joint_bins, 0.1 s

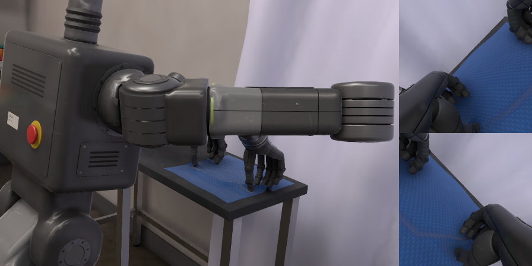R joints 106 46 -109 129 46 -68 84, 448 -121 15, 0 0 -100, 98 20 0, 25, tips 15 27 124, 21 66 125, 4 66 125, -13 66 122, -28 69 109. L joints 76 36 -77 125 39 -87 70, 456 64 15, 1 0 -100, -97 22 -1, 53, tips 15 -12 124, 21 -76 125, 4 -86 126, -13 -77 122, -27 -77 109. Torso joints 192. Base. Camera -380 -809 445, 65 71 -28, 75 -66 7

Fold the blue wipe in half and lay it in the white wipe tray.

128 128 128 128 128 128 128 68 128 128 128 128 128 128 128 128 128 128 128 128 128 128 128 128 128 128 128 128 128 128 91 128 127 128 128 127 128 128 128 128 128 129 128 128 126 128 128 128 128 128
